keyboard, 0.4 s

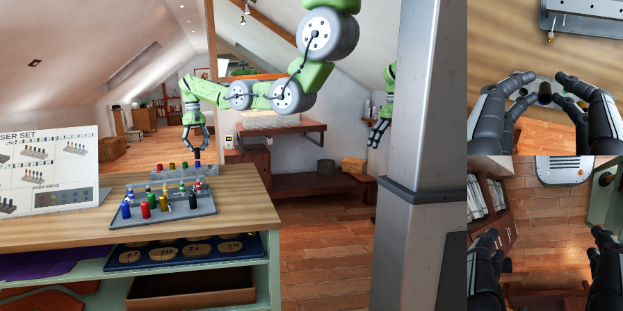R 577 242 957, 0 100 0, -100 0 -3, 126, tips 18 -74 147, 18 74 147, -18 74 147, -18 -74 147. L -166 233 1054, 2 99 -11, -96 -1 -27, 26, tips 18 21 146, 18 -21 146, -18 -17 148, -18 18 148. Base. Camera 369, -2 25 97, 100 7 0

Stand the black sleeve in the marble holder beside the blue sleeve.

L> d24 f24 w56 q2
